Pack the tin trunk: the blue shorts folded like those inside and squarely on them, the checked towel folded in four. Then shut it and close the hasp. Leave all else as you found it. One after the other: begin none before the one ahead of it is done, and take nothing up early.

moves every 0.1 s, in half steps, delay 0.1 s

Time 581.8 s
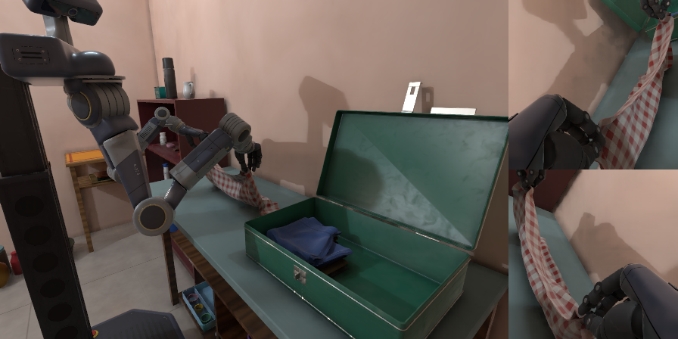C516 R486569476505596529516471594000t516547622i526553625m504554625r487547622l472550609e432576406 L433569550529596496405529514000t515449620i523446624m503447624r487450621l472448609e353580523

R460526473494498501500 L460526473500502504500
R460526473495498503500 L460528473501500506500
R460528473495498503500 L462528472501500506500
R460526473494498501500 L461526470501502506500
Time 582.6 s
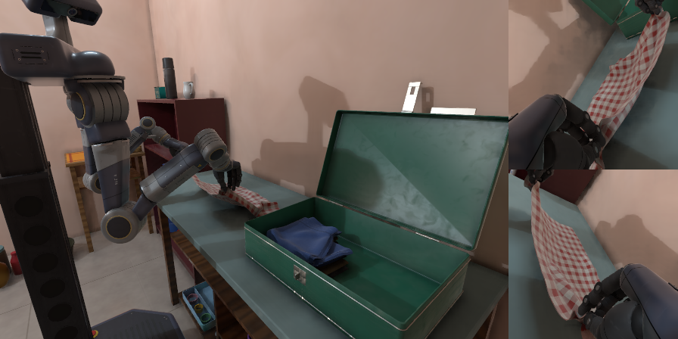C516 R470581464504598521515478596000t516547622i526553625m504554625r487547622l472550609e408582415 L417581538522598496404522516000t515449620i523446624m503447624r487450621l472448609e340582502

R459526471495498503500 L459524471501502506500
R459524471495498503500 L459524471
R461522475496498500500 L463524474500502504500
R475514485 L476514483
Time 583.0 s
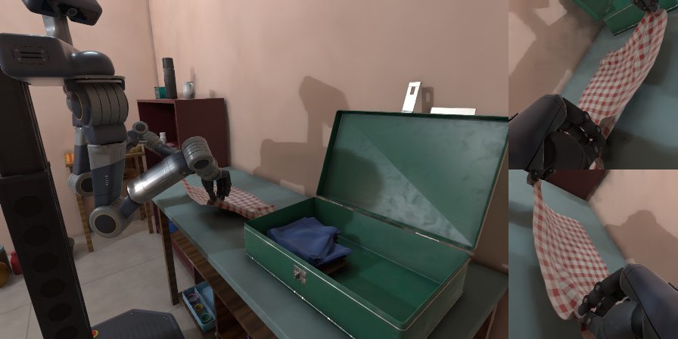C516 R461586458503598518514482597000t516547622i526553625m504554625r487547622l472550609e396582425 L408586532518598497403518517000t515449620i523446624m503447624r487450621l472448609e334580490

R491504495498500501500 L490504494501500502500
hold
hold
hold
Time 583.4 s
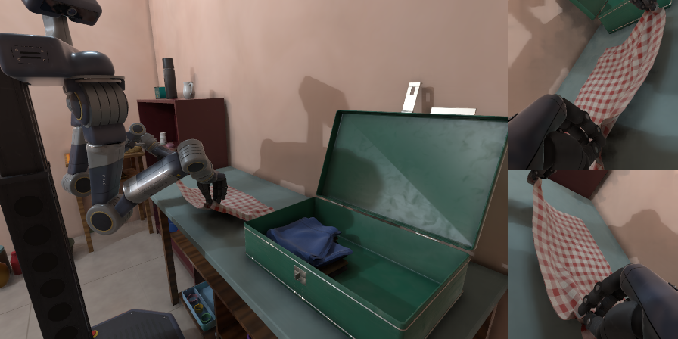C516 R460587457502598517514483597000t516547622i526553625m504554625r487547622l472550609e395582426 L407587531517598497403517517000t515449620i523446624m503447624r487450621l472448609e333579489

hold
hold
hold
R511490508498498501500 L512488510501500502500
R523480515496498500500 L524478517502502504500
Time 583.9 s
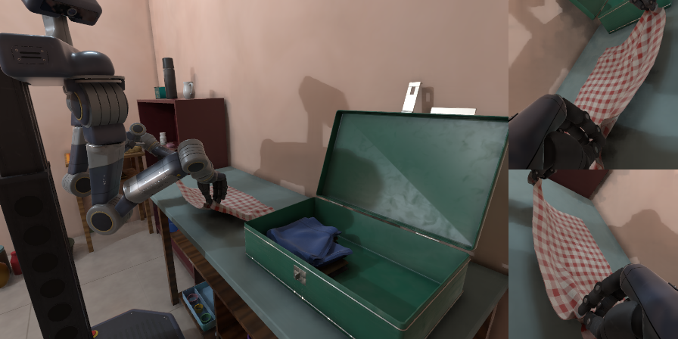C516 R462585459502599516513484598000t516547622i526553625m504554625r487547622l472550609e398582424 L409585533516599497403516518000t515449620i523446624m503447624r487450621l472448609e334580491

R528478520496498500500 L530476521500502504500
R528480520496498500500 L528478522500502504500
R526482521 L527480523
R526484521498498501500 L528484520501502502500
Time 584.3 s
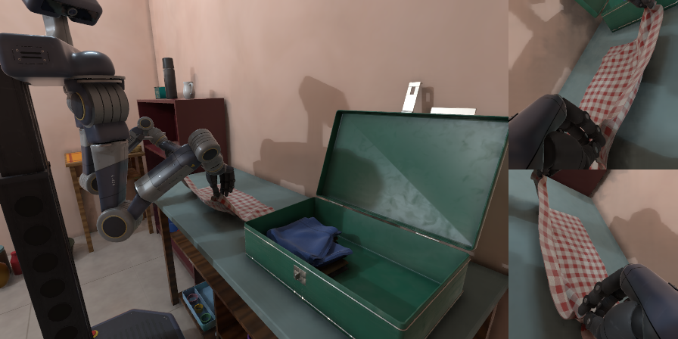C516 R468582463502599513512487598000t516547622i526553625m504554625r487547622l472550609e410582414 L415581537513599497403514519000t515449620i523446624m503447624r487450621l472448609e341582505

R526488521496498500500e556488464 L528488520502502504500
R528492520496498500500 L528490522502502504500
R530496521496498500500 L529494524500502504500
R528498522496498500500 L531498523501502506500
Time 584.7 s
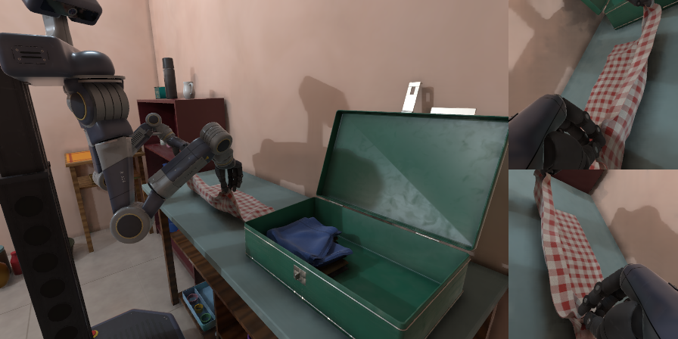C516 R474580467501600509510491599000t516547622i526553625m504554625r487547622l472550609e422579408 L421580542510599498403510521000t515449620i523446624m503447624r487450621l472448609e348582515

R528500522493498499500 L531500523504502507500
R529500524493498499500 L531500523504502507500
R529502524493498499500 L531500523503502505500
R528504522494498501500 L532502524501502506500
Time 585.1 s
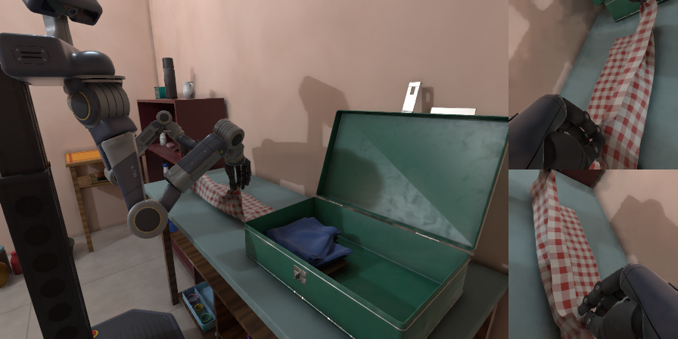C516 R481581472500600503509497600000t516547622i526553625m504554625r487547622l472550609e433575407 L428580547504600499403504523000t515449620i523446624m503447624r487450621l472448609e354580524

R528504522494500501500 L532504524501502506500
R529504524493500499500 L531504523504502507500
R527506523493498499500 L528504522504502507500e522484536
R526506521493498499500 L528506522503502505500
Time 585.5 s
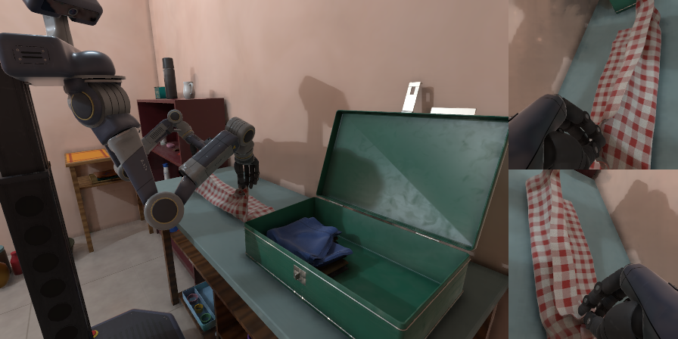C516 R488582477500600498508502600000t516547622i526553625m504554625r487547622l472550609e442571408 L435581553498600501403498524000t515449620i523446624m503447624r487450621l472448609e360576532

R525508519491498500500 L527508523501502506500
R525512519491498500500 L528512520502502508500
R526516521494498501500 L528516520504502507500
R526520521494498501500 L527520518504502507500
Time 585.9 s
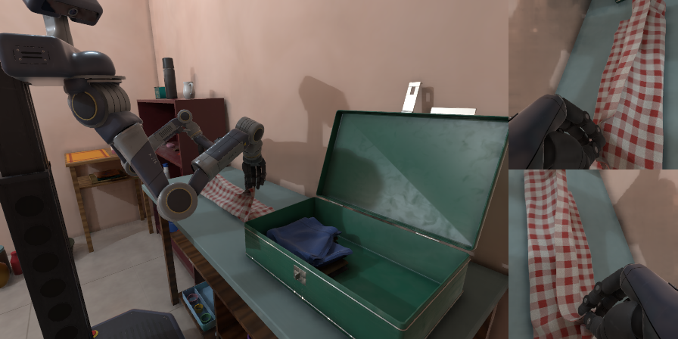C516 R494585482499600491506509599000t516547621i526553625m504554625r487547622l472550609e449567411 L442584558492600502404492526000t515449620i523446624m503447624r487450621l472448609e365573537

R522522518493498499500 L527522518503502505500
R522524518493498499500 L525524519503502505500
R521524516493498499500 L522528518504500507500
R521526516493498499500 L523528515504500507500
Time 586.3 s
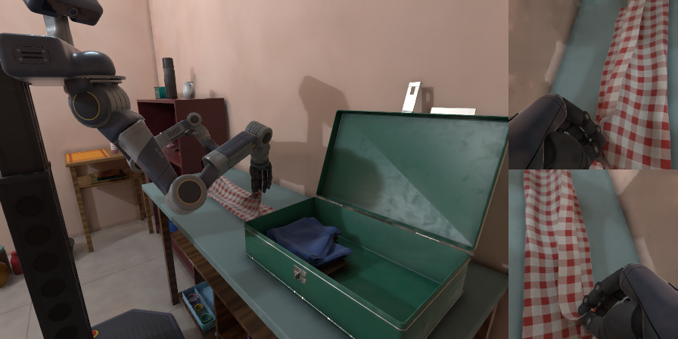C516 R499591486499599486504515599000t516547621i526553625m504554625r487547622l472550609e454564414 L448590562486599504405486527000t515449620i523446624m503448624r487450621l472448609e369570540

R519526515493498499500 L521528512503502505500
R516526514493500499500 L520528513503502505500
R515528513493500499500 L515530513503500505500
R515530513493500499500e516486514 L515532513503500505500m501506498
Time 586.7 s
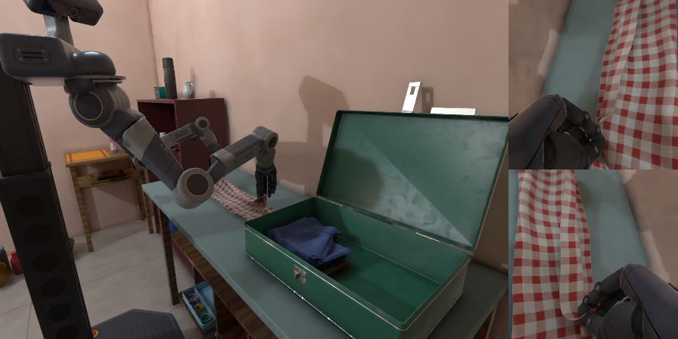C516 R504597489499598480504520598000t516547621i526553625m504554625r487547622l472550609e457561418 L452597565481598506406480527000t515449620i523446624m503448624r487450621l472448609e373567542

R512532512493500499500e514486515 L514534511503500505500
R512530510496500500500 L512532507503500505500
R507518505497500499500 L506520504502500504500i497514494r500501500
Lt503484492
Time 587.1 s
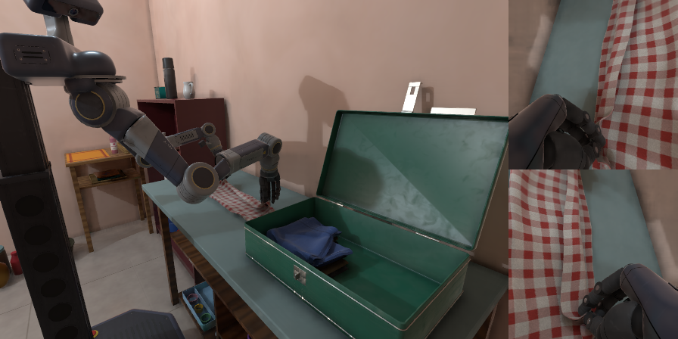C516 R507603491499597476504524597000t516547621i526553625m504554625r487547622l472550609e459559421 L455603567477597507407476527000t515449620i523446625m504448624r487450621l472448609e375566543

hold
Lm501506497
Ll500501500
hold
hold
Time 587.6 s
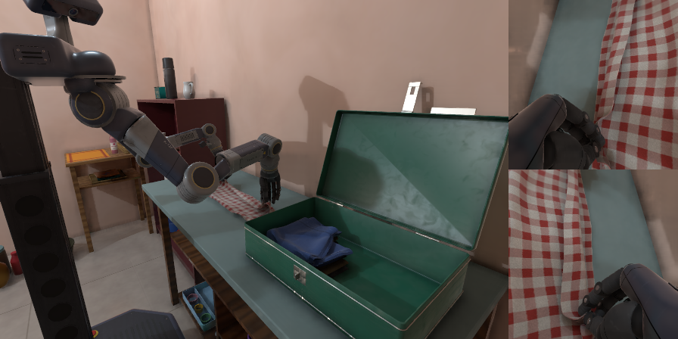C516 R507603491499597476504524597000t516547621i526553625m504554625r487547622l472550609e459559421 L455603567477597507407476527000t515449620i522445625m504448624r487451621l472449609e375566543

hold
R491486495502500499500 L493486495499500498500
R484474490504500500500 L487474491498500496500
R480470487504500500500 L481470489498500496500
R482470486504500500500 L480472487498500496500
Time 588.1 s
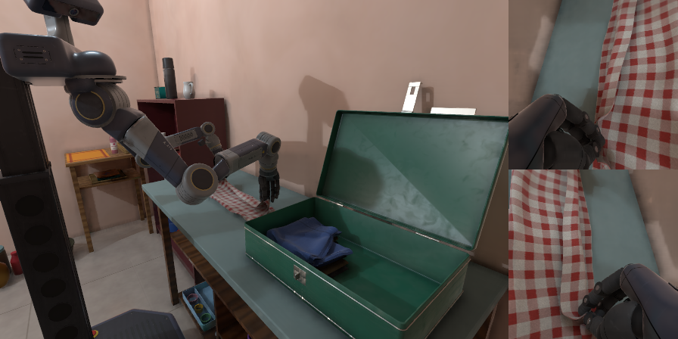C516 R504599489499598478504522597000t516547621i526553625m504554625r487547622l472550609e458560418 L453599566479598506406478527000t515449620i522445625m504448624r487451621l472449609e374567542

R482474486504500500500 L480474487498500496500
R480478486504500500500 L481476489498500496500
R479478484504500500500 L480478487498500496500
R479480484 L478478486498500496500
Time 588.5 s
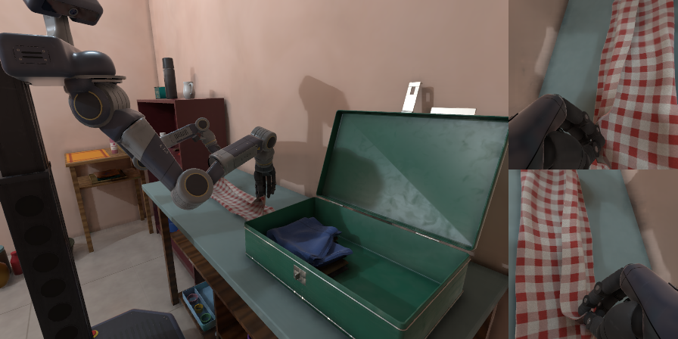C516 R500594486500598482504518598000t516547621i526553625m504554625r487547622l472550609e455563415 L449594563482598505406481527000t515449620i522445625m504448624r487451621l472449609e371569541

R474482484503500501500 L474480484498500496500
R473484482504500500500 L473482482498500496500
R470486479 L471484481498500496500
R469486477503500501500 L470486479
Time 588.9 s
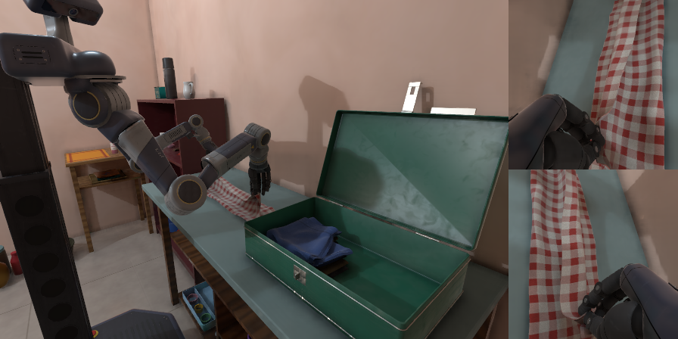C516 R496591483500599484504516599000t516547621i526553625m504554625r487547622l472550609e451566412 L444590560485599504405484528000t515449620i522445625m504448624r487451621l472449609e367572538

R472488480503500501500 L476488483499500498500
R480492486 L484492490
R490500494498500501500 L494504496501500502500
R501510502494500501500 L504514503503500505500
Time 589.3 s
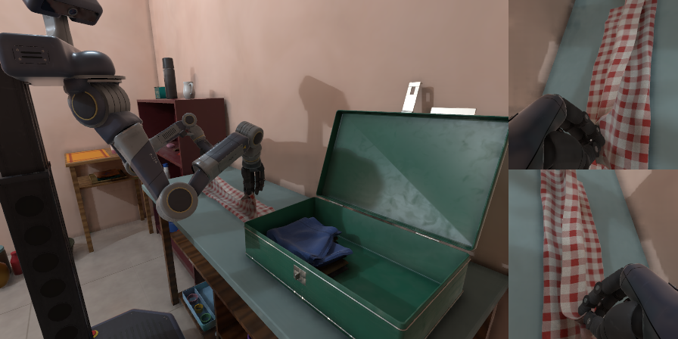C516 R490589479499599485504515599000t516547621i526553625m504554625r487547622l472550609e447568410 L440589557486599504405485528000t515449620i522445625m504448624r487451621l472449609e365573536

R510520506491500500500 L511524508502500508500
R514528511491500500500 L514530511502500508500
R515530513493500499500 L514532511502500508500
R514530511493500499500e515490508 L514530511503500505500
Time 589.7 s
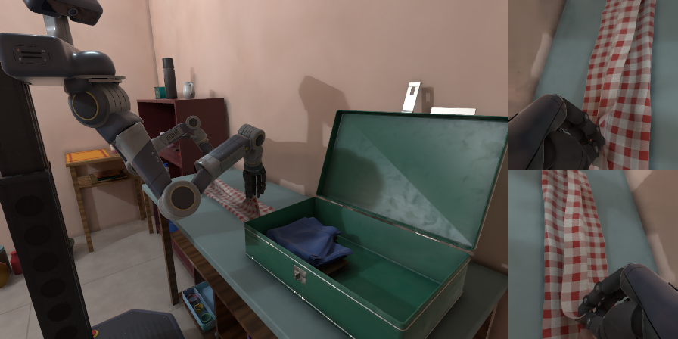C516 R493594481499598479504521598000t516547621i526553625m504554625r487547622l472550609e450567412 L443594559480598505406479527000t515449620i522445625m504448624r487451621l472449609e367572538

R513528509493500499500e517488507 L513528509503500505500
R512526510494500501500 L511528508503500505500
R512526510494500501500 L512526510503500505500
R512526510493500499500 L513526509504500507500
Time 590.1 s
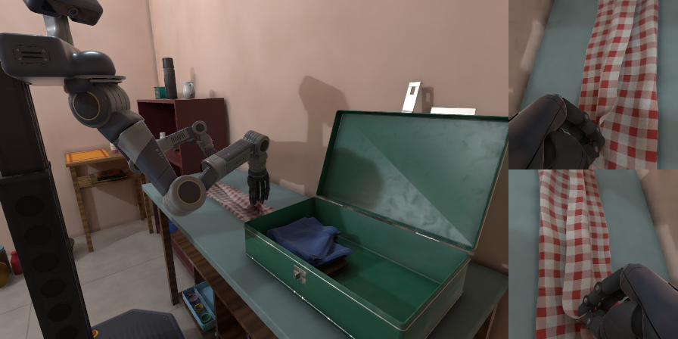C516 R496601483498597474504526596000t516547621i526553625m504554625r487547622l472550609e453564414 L446601561475597507407474527000t515449620i522445625m504448624r487451621l472449609e370570539

R512526510493500499500 L513526509504500507500
R511524508493500499500 L511524508503500505500
R506514504 L504512505
L500502500500500500500
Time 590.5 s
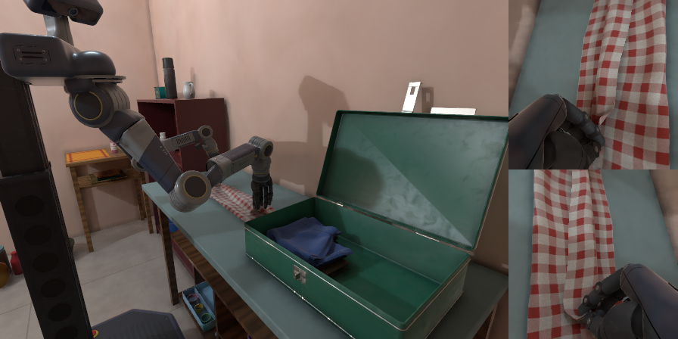C516 R499606485499595469504531595000t516547621i526553625m504554625r487547622l472550609e455563417 L449606563470595509409469527000t515449620i522445625m504448624r487451621l472449609e372569540

R497498499 L497498499
hold
R497496499502500499500 L497496499499500498500
R497474499506500499500 L492476497498498492500
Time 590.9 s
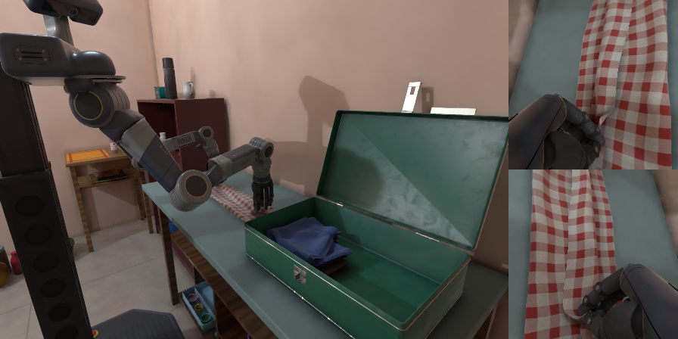C516 R499606485499595469504531595000t516547621i526553625m504554625r487547622l472550609e455563417 L449606563471595509409469527000t515449620i522445625m504448624r487451621l472449609e372569540

R496452497513502500500 L485454492497498488500
R495442494517504498500 L481446489496498487500
R494442492517504498500 L481444489497496484500
R494444492515504499500 L480446487497496484500
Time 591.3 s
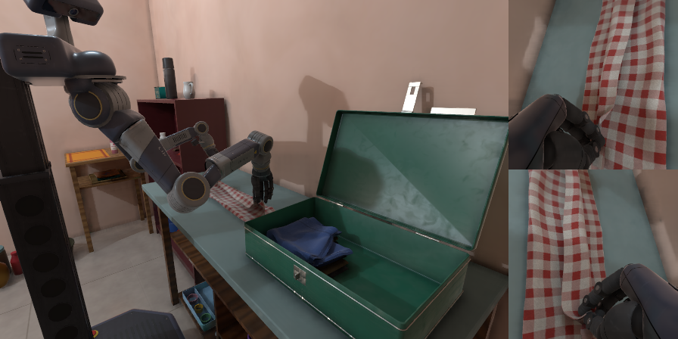C516 R499596485499598479506521598000t516547621i526553625m504554625r487547622l472550609e453564414 L446597561479598506406479526000t515449620i522445625m504448624r487451621l472449609e368571538

R492446493515502499500 L480446490496498487500
R489446492515502499500 L480448490496498487500
R486446489515502499500 L479448488495496485500
R484448486515504499500e494502483 L478448486496496487500
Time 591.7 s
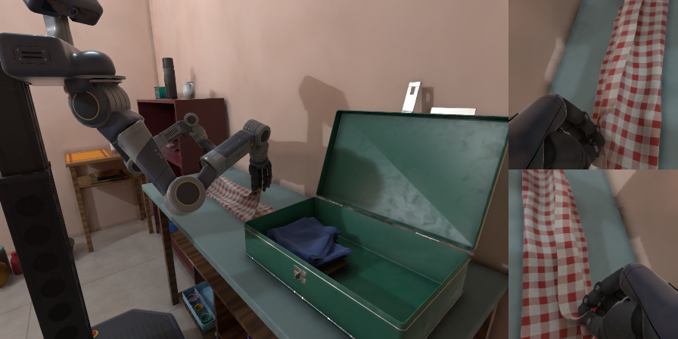C516 R497583483500600492508508599000t516547621i526553625m504554625r487547622l472550609e451565412 L442584558493600502403492523000t515449620i522445625m504448624r487451621l472449609e365573536

R481448485515502499500 L478448486496498487500
R479448484515502499500 L478448486497498486500
R476450483515502499500 L476450487497498486500
R475450481515502499500 L476450487495498485500
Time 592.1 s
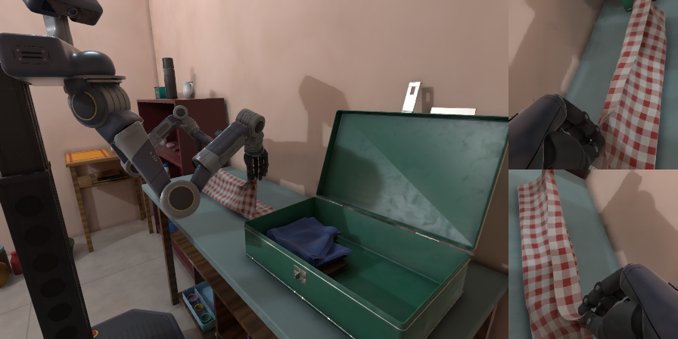C516 R493573481501600503510497599000t516547621i526553625m504554625r487547622l472550609e449567408 L438574556502600501402502522000t515449620i522445625m504448624r487451621l472449609e363574535

R477450480515504499500 L475450485495498485500
R475450481513502500500 L475448485496498487500
R475450481513502500500 L475448485496498487500
R478450482513502498500 L478450486497498486500
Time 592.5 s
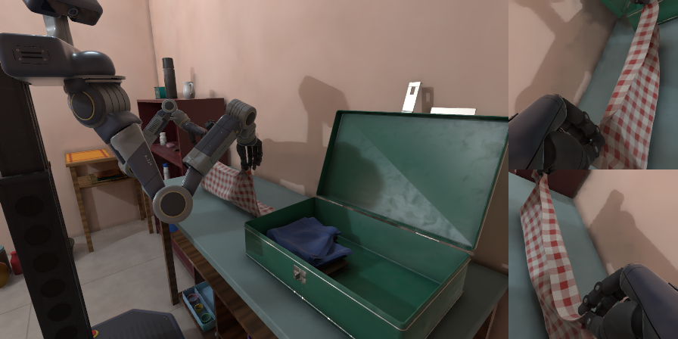C516 R488562477502599514511486598000t516547621i526553625m504554625r487547622l472550609e446568406 L434563553513599497403514520000t515449620i522445625m504448624r487451621l472449609e363575535

R479450484513502498500 L478450486497498486500
R479448484513502498500 L476448487497498488500
R479448484513502498500 L475448485497498488500
R479448484513502498500 L477448485498498487500
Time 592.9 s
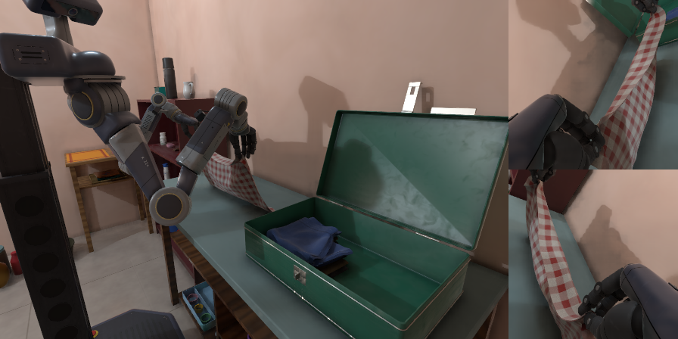C516 R483550473504597525513475596000t516547621i526553625m504554625r487547622l472550609e446568405 L429550549525597495405525518000t515449620i522445625m504448624r487451621l472449609e363574536

R477448485513500498500e507490488 L477448485498498487500
R476450483513500498500 L475450485497498488500e497488526
R475452481513502498500 L474452484497500488500e487488533
R473454482513502498500 L472454485498500487500e486488531
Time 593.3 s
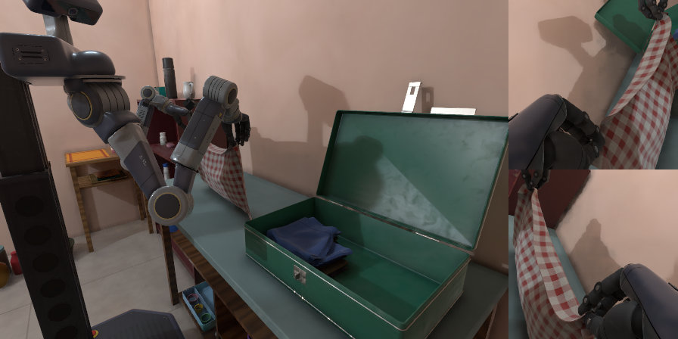C516 R479540470505594533514467593000t516547621i526553625m504554625r487547622l472550609e447566403 L425540546533594495407533516000t515449620i522445625m504448624r487451621l472449609e363571541

R472456480513502498500 L470456484498498487500e485488528
R471460476511500499500 L468460480497498488500e481490525
R466464476511500499500 L466462476497500488500e477490525
R463466474511500499500 L461466475497500490500e470490526
